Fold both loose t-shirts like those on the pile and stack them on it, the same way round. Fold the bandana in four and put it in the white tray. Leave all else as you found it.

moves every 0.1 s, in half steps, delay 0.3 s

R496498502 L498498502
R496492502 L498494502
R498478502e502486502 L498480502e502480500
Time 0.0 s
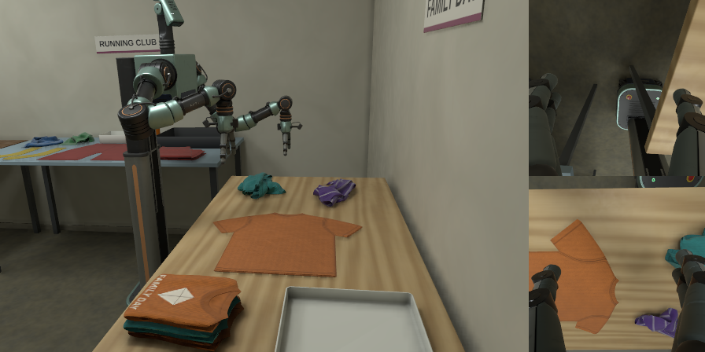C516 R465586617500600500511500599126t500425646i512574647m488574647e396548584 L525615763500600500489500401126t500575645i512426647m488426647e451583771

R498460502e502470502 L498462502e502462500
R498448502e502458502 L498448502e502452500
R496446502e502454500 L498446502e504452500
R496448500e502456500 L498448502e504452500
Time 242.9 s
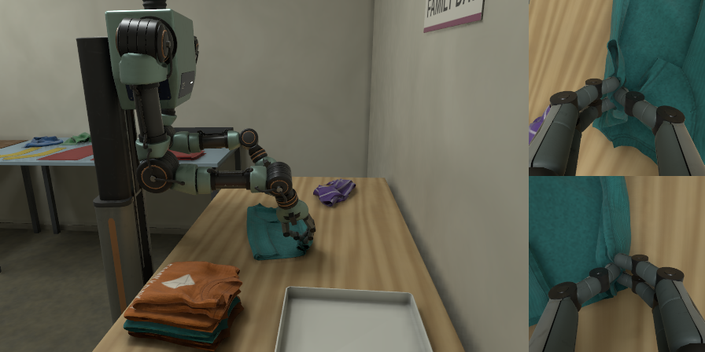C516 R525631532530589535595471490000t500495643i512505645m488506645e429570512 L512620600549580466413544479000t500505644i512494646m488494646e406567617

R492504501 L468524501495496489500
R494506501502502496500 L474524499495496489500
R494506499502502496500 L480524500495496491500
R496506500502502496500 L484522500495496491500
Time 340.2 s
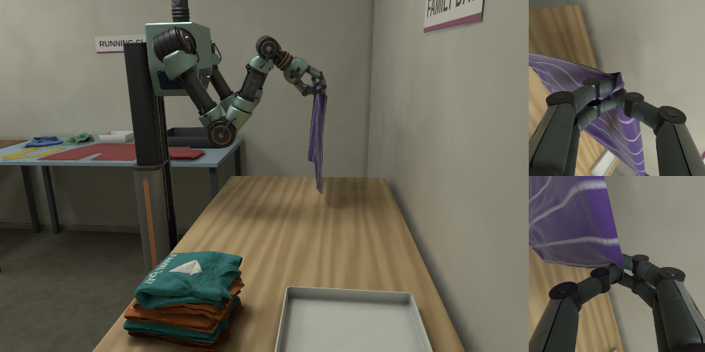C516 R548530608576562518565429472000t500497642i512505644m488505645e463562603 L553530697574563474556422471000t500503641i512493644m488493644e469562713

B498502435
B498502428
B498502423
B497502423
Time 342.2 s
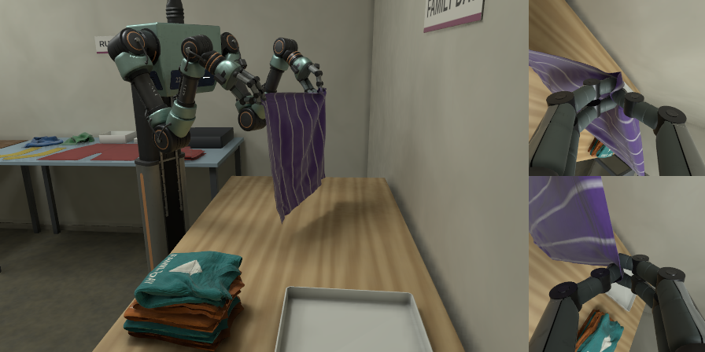C516 R496530545574562474539429441000t500497642i512506645m488505644e422561587 L549530618548563438531422445000t500503641i512493644m488493644e487562676

hold
hold
hold
hold
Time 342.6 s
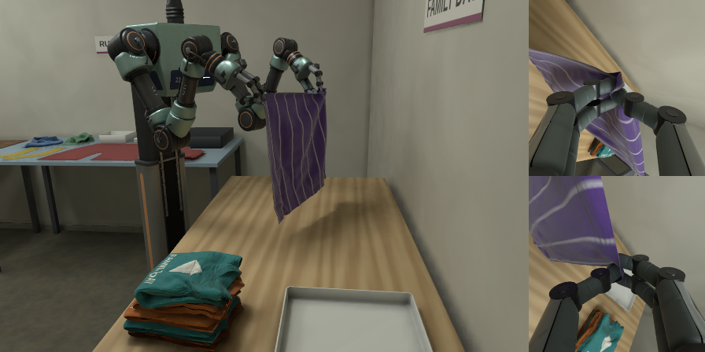C516 R496530545574562474539429441000t500497642i512506645m488505644e422561587 L549530618548563438531422445000t500503641i512493644m488493644e487562676

hold
hold
hold
hold
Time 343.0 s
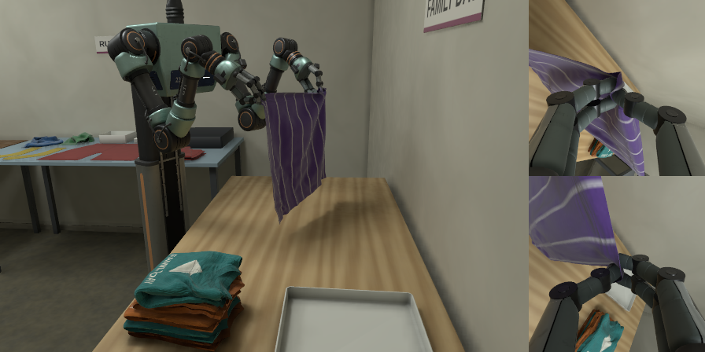C516 R496530545574562474539429441000t500497642i512506645m488505644e422561587 L549530618548563438531422445000t500503641i512493644m488493644e487562676

hold
hold
hold
hold
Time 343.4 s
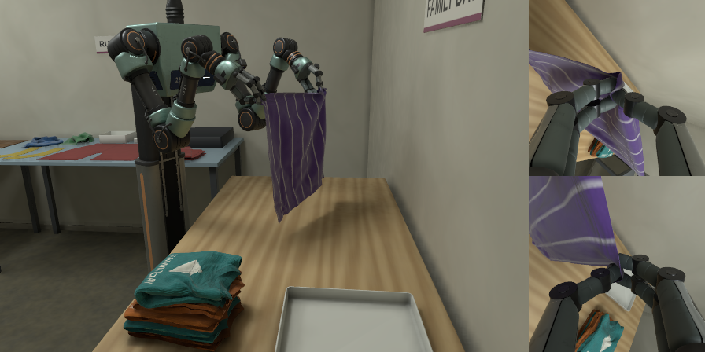C516 R496530545574562474539429441000t500497642i512506645m488505644e422561587 L549530618548563438531422445000t500503641i512493644m488493644e487562676

hold
hold
hold
hold
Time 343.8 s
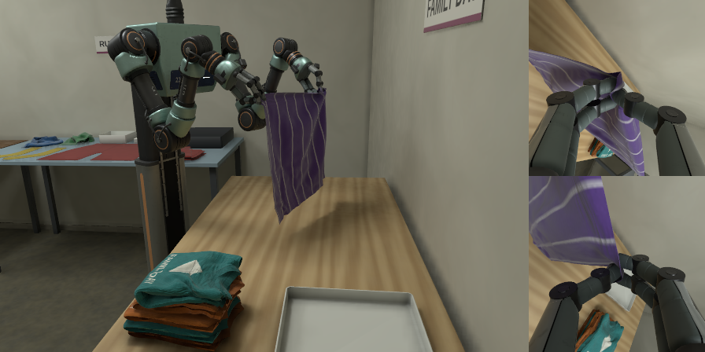C516 R496530545574562474539429441000t500497642i512506645m488505644e422561587 L549530618548563438531422445000t500503641i512493644m488493644e487562676

hold
hold
R487504511502500502500 L485516510502502500500
R476510520 L474534517504502502500
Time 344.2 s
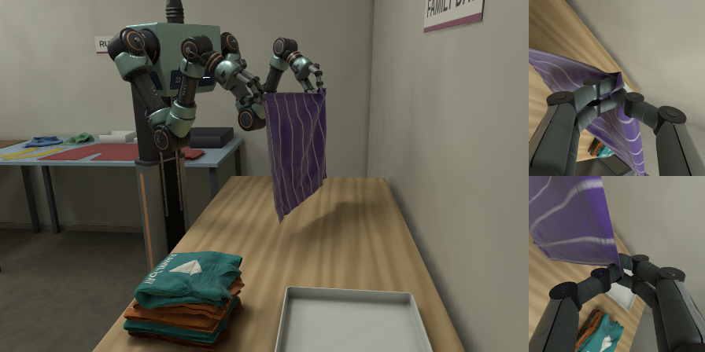C516 R496530545574562474539429441000t500497642i512506645m488505644e422561587 L549530618548563438531422445000t500503641i512493644m488493644e487562676

R471512523502498504500 L472542521504504502500
R474512521502498504500 L474542519504504502500
R478516518504498504500 L478542516504504502500
R483518512504498504500 L483540512504502502500
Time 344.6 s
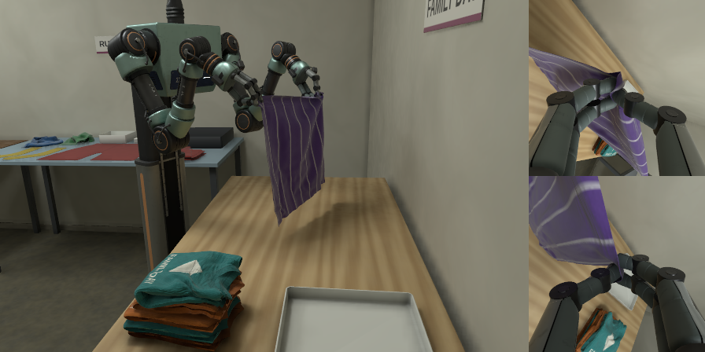C516 R493532547573563474540430441000t500497642i512505644m488505644e421562589 L546535620546564439531424444000t500503641i512493644m488493644e484564678

R487518509504498504500 L487536509506504503500
R489518507504498504500 L489534507
R491518507504498504500 L491532505504504502500
R493518505502498504500 L493532505504504502500
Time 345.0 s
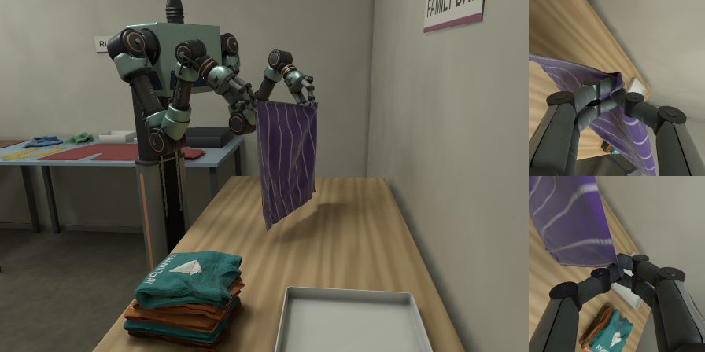C516 R489535551571566477543433440000t500497642i512506645m488505644e417564591 L542544623544567440531426441000t500503641i512493644m488493644e477567685

R500518502 L500528502
R504518498500500502500 L504526498502500500500
R507520495 L507524495
R509522491 L511522493
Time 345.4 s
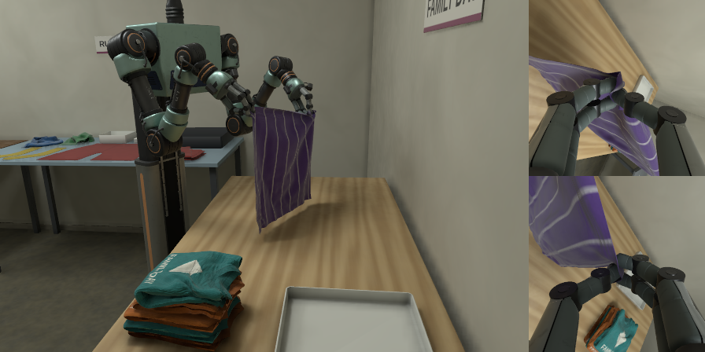C516 R488539552569569479546435439000t500497642i512506645m488505644e414565592 L540551623541569440530428438000t500503641i512493644m488493644e473569689

R513524487 L513522489
R517522488 L515522488
R520526486 L520524486
R520528486 L522526486
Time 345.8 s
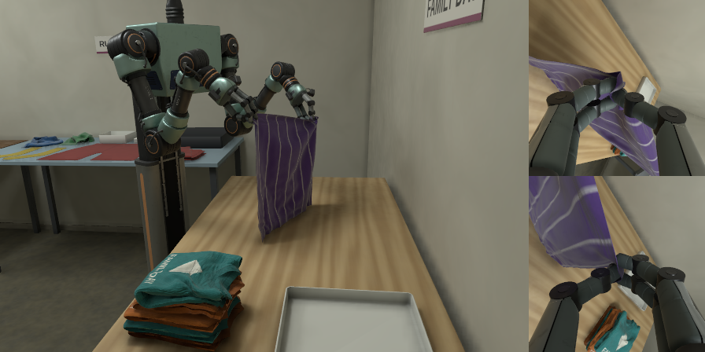C516 R490544550569569479546436439000t500497642i512506645m488505644e413566594 L543556622541569441531428437000t500503641i512493645m488493644e471569691

R524534482 L526532483498498500500
R528538479498502498500 L530536479496494500500
R535542474496502498500 L537542474496494500500
R542546468496502498500 L542544468496494500500
